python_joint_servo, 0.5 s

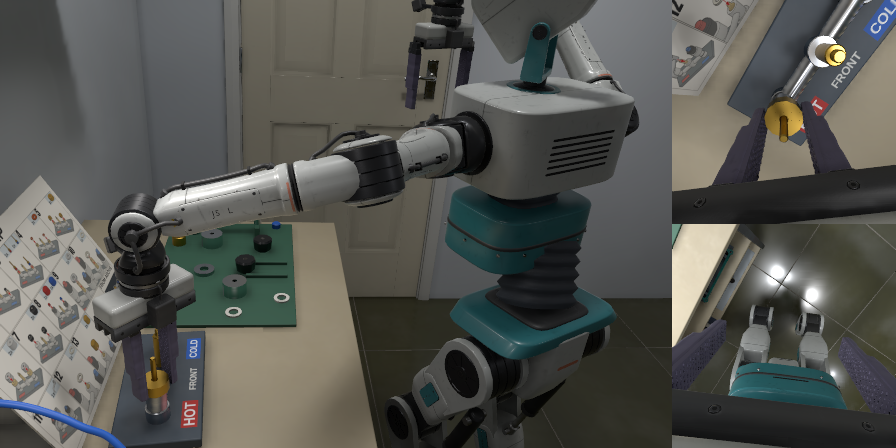R joints 133 6 -86 90 -47 97 -92, 302 40 362, 0 0 -100, 0 -100 0, 128. L joints 70 127 -96 64 111 -76 -45, -13 775 87, -1 0 -100, 35 -94 0, 39. Torso joints 332. Base. Camera -692 910 685, 76 -48 -45, -51 -86 6
right.servo_j([2.313, 0.110, -1.495, 1.567, -0.826, 1.702, -1.603])
right.gripper.move(0.128)
left.servo_j([1.228, 2.219, -1.681, 1.120, 1.929, -1.327, -0.793])
left.gripper.move(0.039)
torso.move(0.332)
base.move(0.000, 0.000, 0.000)

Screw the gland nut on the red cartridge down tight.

right.servo_j([2.313, 0.109, -1.496, 1.566, -0.827, 1.702, -1.604])
left.servo_j([1.341, 2.219, -1.660, 1.109, 1.821, -1.394, -1.950])
left.gripper.move(0.000)
